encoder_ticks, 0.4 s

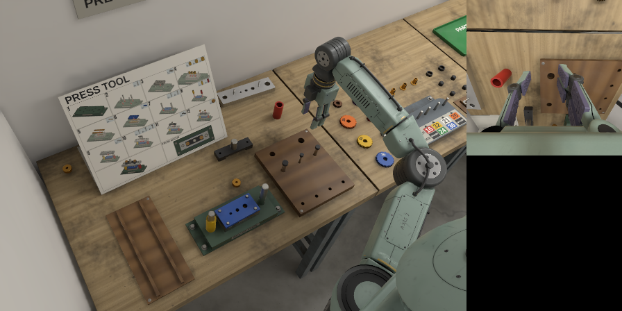R joints 76 105 -80 72 101 -103 -83, 689 -374 962, 0 0 -100, -99 16 0, 49. Torso joints 604. Base. Camera 250 397 1931, 40 -41 -82, -65 -76 6
2917,3237,1132,2867,3202,873,1106,49,604,0,0,2048

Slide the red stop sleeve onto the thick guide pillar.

2912,3236,1129,2865,3199,875,1108,49,604,9,1,2048
